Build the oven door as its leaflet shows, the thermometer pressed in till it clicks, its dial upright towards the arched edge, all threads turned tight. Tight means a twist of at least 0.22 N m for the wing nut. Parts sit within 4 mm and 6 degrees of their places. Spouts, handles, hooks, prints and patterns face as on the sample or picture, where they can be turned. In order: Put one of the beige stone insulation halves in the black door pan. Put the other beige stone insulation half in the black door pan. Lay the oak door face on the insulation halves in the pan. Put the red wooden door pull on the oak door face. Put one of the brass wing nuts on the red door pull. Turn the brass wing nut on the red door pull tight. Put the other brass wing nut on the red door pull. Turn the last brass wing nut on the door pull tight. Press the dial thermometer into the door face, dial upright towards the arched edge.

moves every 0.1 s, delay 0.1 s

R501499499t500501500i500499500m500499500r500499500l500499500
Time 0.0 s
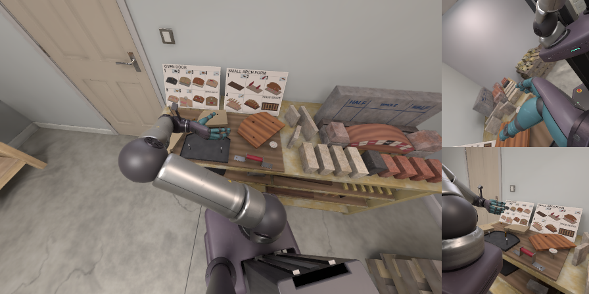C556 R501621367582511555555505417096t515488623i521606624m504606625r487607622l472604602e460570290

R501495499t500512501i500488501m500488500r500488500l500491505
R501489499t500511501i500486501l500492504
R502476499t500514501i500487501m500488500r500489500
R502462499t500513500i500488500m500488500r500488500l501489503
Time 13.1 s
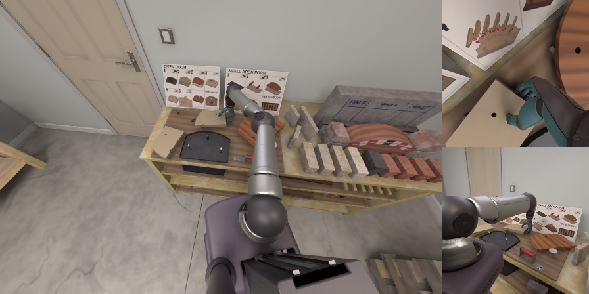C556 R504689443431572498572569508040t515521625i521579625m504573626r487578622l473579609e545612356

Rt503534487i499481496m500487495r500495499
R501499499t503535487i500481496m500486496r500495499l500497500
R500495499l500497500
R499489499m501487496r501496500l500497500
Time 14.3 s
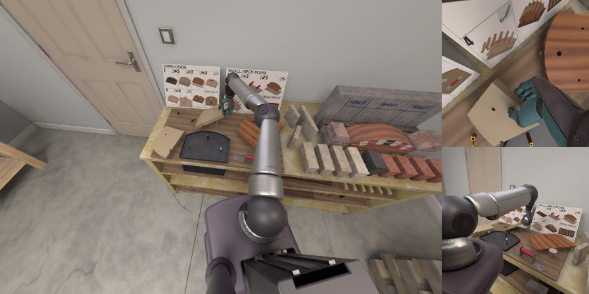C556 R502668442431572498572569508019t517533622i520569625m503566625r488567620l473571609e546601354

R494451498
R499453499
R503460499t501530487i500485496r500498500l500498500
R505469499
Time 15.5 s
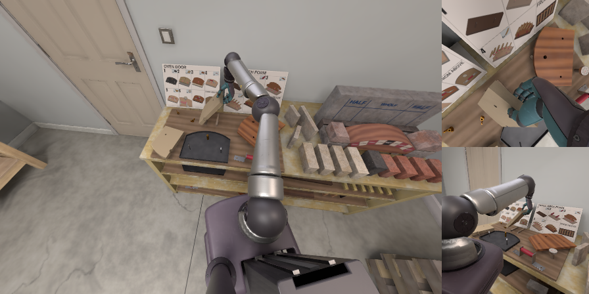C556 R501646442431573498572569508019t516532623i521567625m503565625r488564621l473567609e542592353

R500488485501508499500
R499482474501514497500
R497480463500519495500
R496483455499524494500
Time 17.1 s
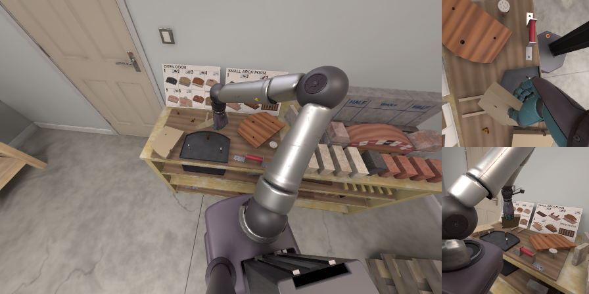C556 R496647394463567564545573449019t515532624i521566624m504565625r488564621l473566609e559551324

R495520457518523508500
R496519460518521507500
R496518464518519507500e442478479
R497518467517518506500e445487488
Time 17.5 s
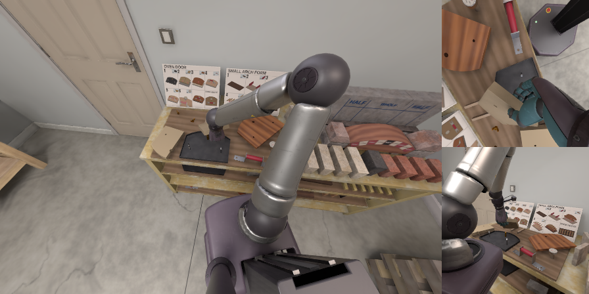C556 R495653382477551583527585455019t515532624i521566624m504565625r488564621l473566609e548541315

R497519468517517505500e455499503
R496520469518517503500i499487496r500496499l500499500e465512519
R496523470520517502500
R494525470523518502500
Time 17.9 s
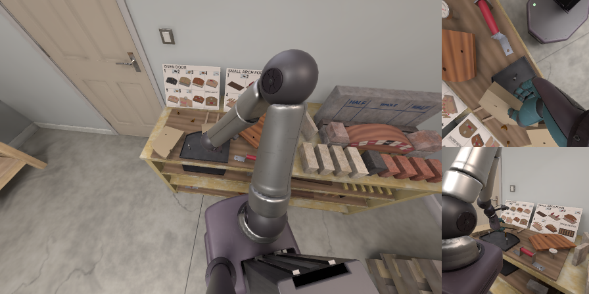C556 R495659373492535593517593467019t515532624i521566624m504565625r488564621l473565609e533539315

R493529470524518501500
R493532470523517501500
R495529475519514500500
R497524482515511499500
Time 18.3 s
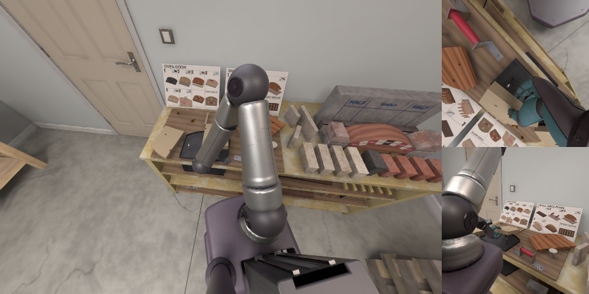C556 R493668364510512599512598487019t515532624i520566624m504565625r488563621l473565609e518552330

R499517488510507499500
R501513493
R502508496504502500500
hold
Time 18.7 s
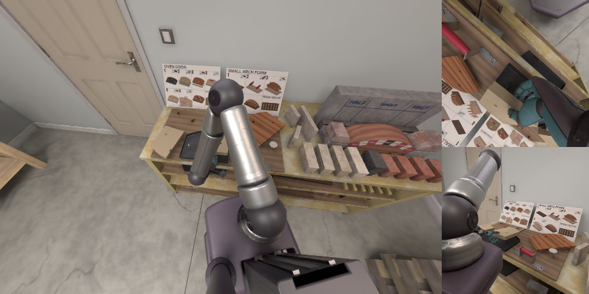C556 R493673360518502598513599496019t515532624i520566624m504565625r488563621l473565609e505565336

R501501499
hold
R501500499501500499500t499530486m500488496r501495498l500499500
hold
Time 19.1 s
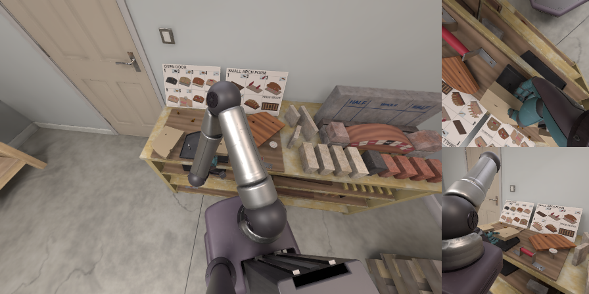C556 R493674360518501598512599497019t515532624i520566624m504565625r488563621l473565609e504567337

R501499499
R501499500502500500500
Rr500497499l499499500
hold
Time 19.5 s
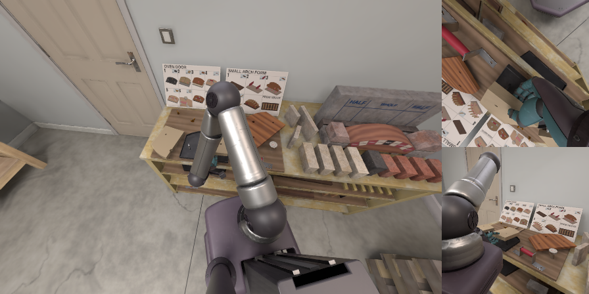C556 R493674360518501598513599497019t515531624i520566624m504565625r488563620l473564609e504567337

hold
R501498499
hold
R501499499
R502501500
R502503500502500501500
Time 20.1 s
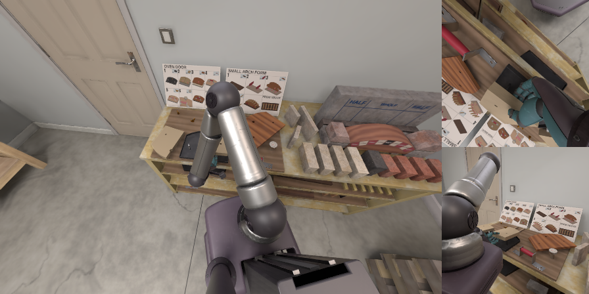C556 R493674360518500598513599497019t515531624i520566624m504565625r488563620l472563609e503568337

R502505500
R502506500503501502500
R502506500
R501506500
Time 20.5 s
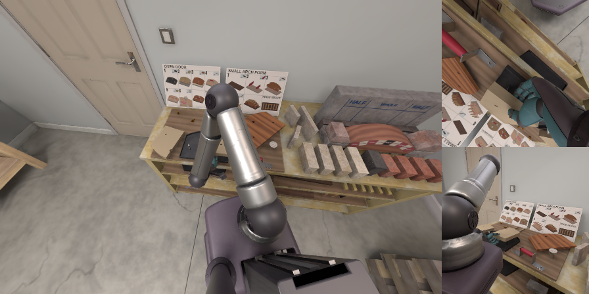C556 R494676360519499598512599498019t515531624i520566624m504565625r488564620l472563609e503569338

R501506499502500500500
R501506499
R501505499
R501505499502500500500
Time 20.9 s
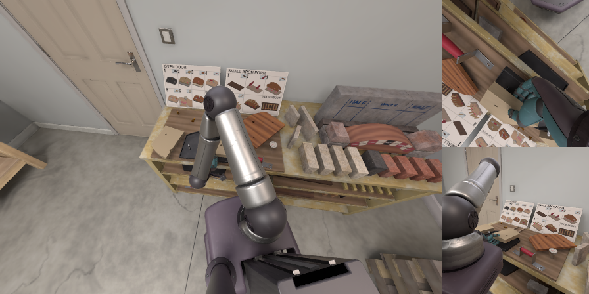C556 R494678360519498598511599499019t515531624i520566624m504565625r488564620l472563609e501572339

hold
R501502499
hold
hold
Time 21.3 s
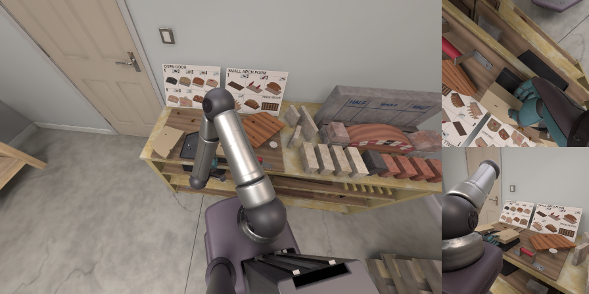C556 R494680360519498598512599500019t515531624i520566624m504565625r488564620l472563609e500574340

hold
Ri501487496r500495498l500501500
hold
R502499500
hold
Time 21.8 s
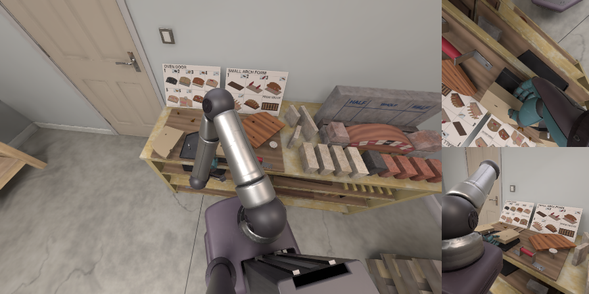C556 R494680360519498598512599500019t515531624i521566624m504565625r487563620l472564609e500574340

hold
hold
R501497500499500502500t500528488i499489497m501489497r501496499l500499500
R501495501495500504500t499513496i500495499m501495499r500498499
R502492502490501507500t500499500i500501500m500501500r500501500l500501500
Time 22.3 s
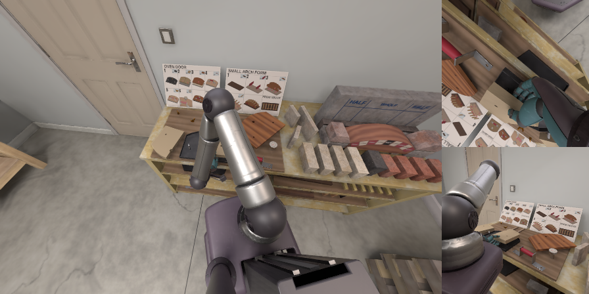C556 R494680360519498598511599500019t515531624i521566624m504565625r488563620l472564609e501574340

R502490503485501510500t500498500i500503500m500502500r500503500l500504500
R502489503482501511500t500497499i500504500m499504499r500505500l500506500
R502489503480500511500t501485500i500514501m500512500r500514501l500514500
R502491502478500509500t501483500i500520500m500517499r500518501l500515500
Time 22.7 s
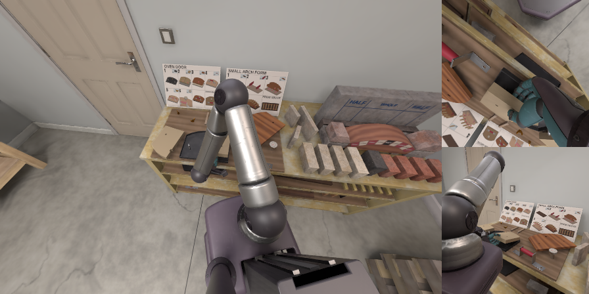C556 R494678361520514597502599486026t514529624i521570624m504569625r488567620l472567609e511565339

R502493501477499508500i500518500m501516499r500518501
R503495500476499506500t500494500i500504500m500506500r500506500l500506500
R505496500476499506500i500494501m500498501r500499500l500503500
R508496498475498505500r500496500l500502500
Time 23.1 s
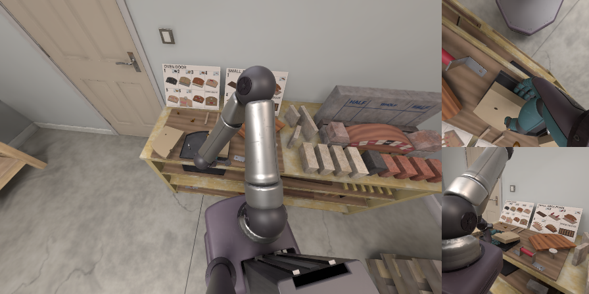C556 R494677361517538591494592462060t515512624i521589625m504586625r487587621l472582609e525554333

R511495498476498505500m500497500
R514495497476497505500
R515495498476497505500
R515496499475498505500
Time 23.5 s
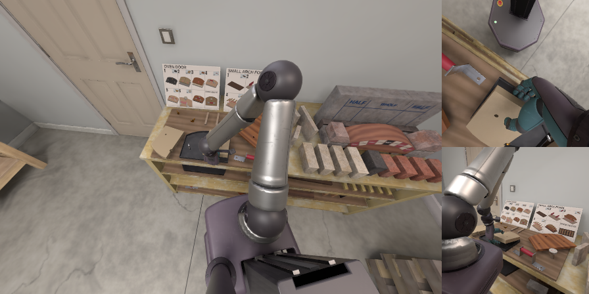C556 R497677360514562578491579439055t515512624i521582626m504582625r487583621l472584609e538550329

R513497501475498504500
R512498502475498504500
R510499502475498504500
R508501502478498504500
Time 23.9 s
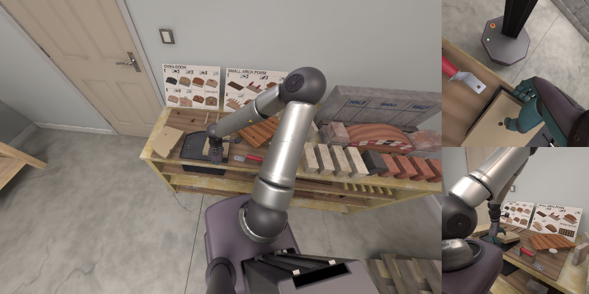C556 R501677360509581559489559420055t515512624i521582626m504582625r487583621l473584609e554556332

R506504502482499503500
R504509501488499502500
R502513501493500501500
R501515500496500501500
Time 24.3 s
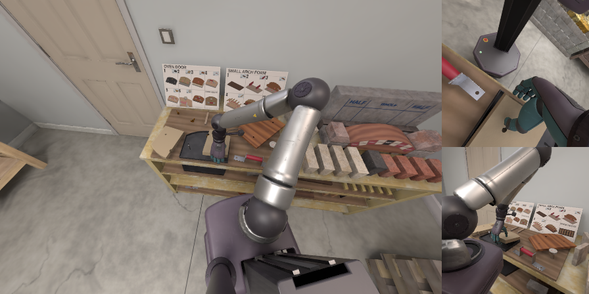C556 R503678360505591540489540409055t515512624i521582626m504582625r487583621l473584609e562565336

R500516500
R500516500498500500500t500501501
R499516500498500500500
R499516500498500500500
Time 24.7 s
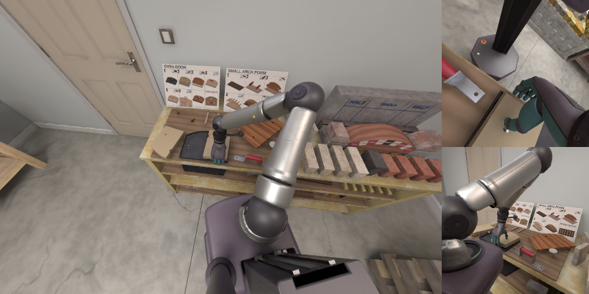C556 R503683360504593537488537408055t515511624i521582626m504582625r487583621l473584609e562569339

R499515500
R499512500499500500500
R500509500499500500500
hold
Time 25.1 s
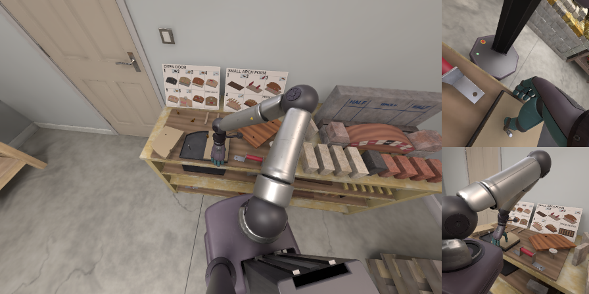C556 R503688360505594535488535407055t515512625i521582626m504582625r487583621l473584609e561573341

hold
hold
R500500499
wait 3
Rt500500499
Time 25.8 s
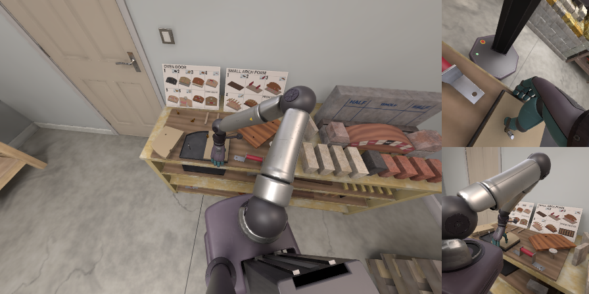C556 R503690360505594534488534407055t515512624i521582626m504582625r487583621l473584609e561574342

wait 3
R500492499
R500482499
R500464499
R500450499
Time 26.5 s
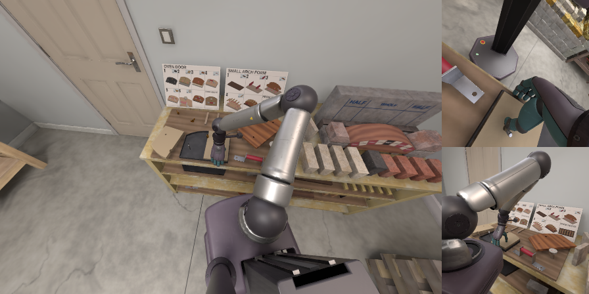C556 R503687360505594534488534407055t515512624i521582626m504582625r487583621l473584609e561573341

R500444500
R500448499
R500463499
hold
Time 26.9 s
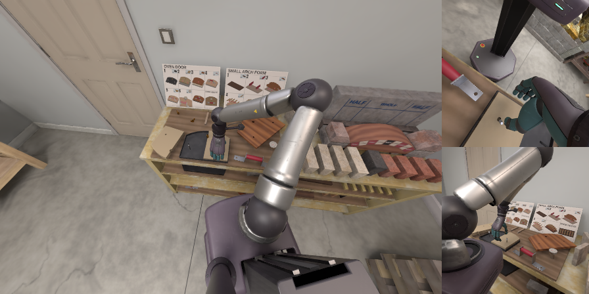C556 R503671360504594534488534407055t515512624i521582626m504582625r487583621l473584609e563564335

hold
hold
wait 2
B500501500
B501505499
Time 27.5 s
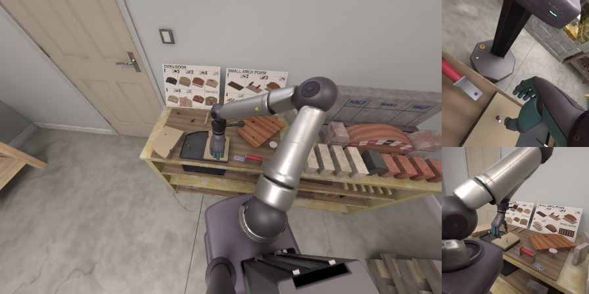C556 R503667360505594534488534407055t515512624i521582626m504582625r487583621l473584609e564561332

B502511498
B503517496
B503523495
B504528493
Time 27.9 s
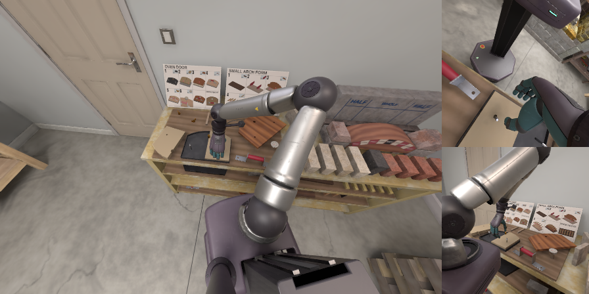C556 R502667360504594534488534407055t515512624i521582626m504582625r487583621l473584609e563562332

B505533493
B506538492
B507544490
B508548489
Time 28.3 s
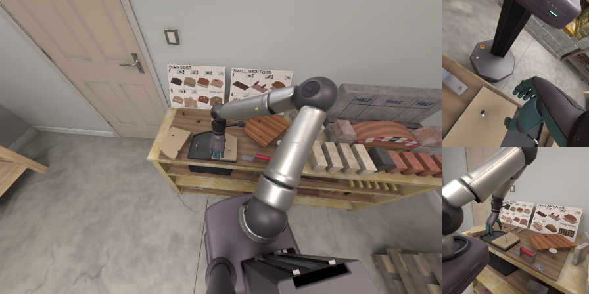C556 R502667360504594534488534407055t515512624i521582626m504582625r487583621l473584609e563562332

B508552488
B509556488
B510560487
B510564486
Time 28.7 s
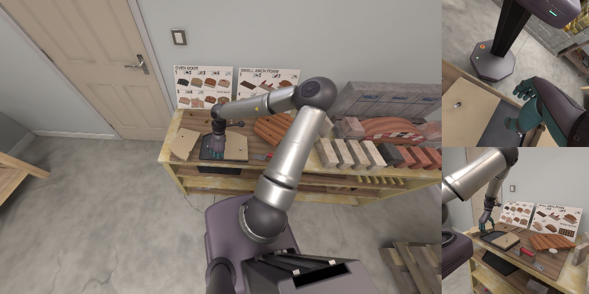C556 R502667360504594534488534407055t515512624i521582626m504582625r487583621l473584609e563562333

B510566485
B511569484
B512571484
B512573484
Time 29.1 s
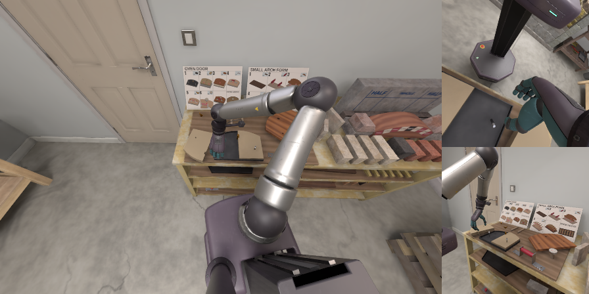C556 R503667361505594534488534407055t515512624i521582626m504582625r487583621l473584609e563562333

B512574484
B512575483
B512575483
B512575483
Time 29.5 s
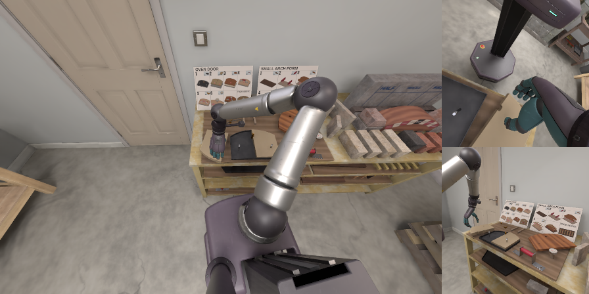C556 R503667360505594534488534407055t515512624i521582626m504582625r487583621l473584609e564562333

B512574484
B512573484
B512572484
B512570484
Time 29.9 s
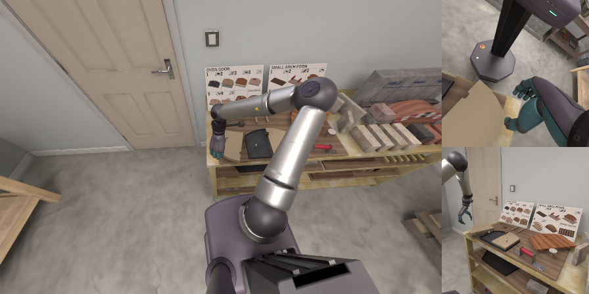C556 R503667361505594534488534407055t515512624i521582626m504582625r487583621l473584609e564562333

B511568485
B510565485
B510562486
B510559487
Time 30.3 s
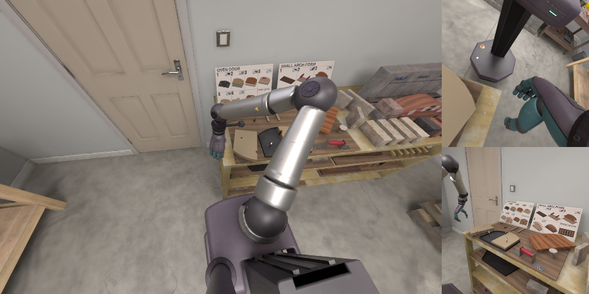C556 R503667360505594534488534407055t515512624i521582626m504582625r487583621l473584609e564561332

B509555488
B508551489
B507546490
B506542490
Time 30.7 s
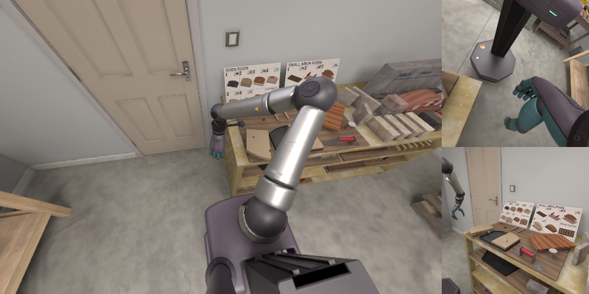C556 R503667360505594534488534407055t515512624i521582626m504582625r487583621l473584609e564561332

B505536491
B505531493
B504526495
B503521496
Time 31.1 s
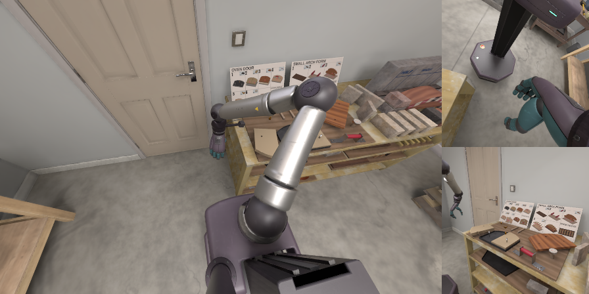C556 R503667360505594534488534407055t515512624i521582626m504582625r487583621l473584609e564561333

B502515497
B502509498
hold
hold
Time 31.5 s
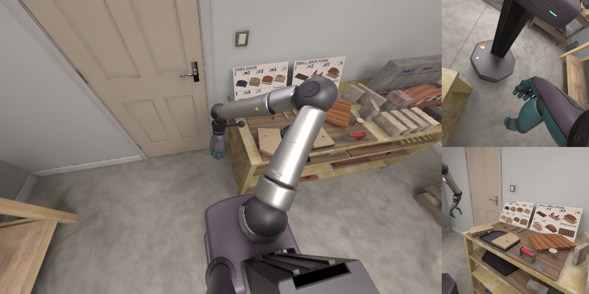C556 R503667360505594534488534407055t515512624i521582626m504582625r487583621l473584609e564561333

hold
hold
hold
R509501505494493495500t500505501i500495500m500495500r500495500l500495500
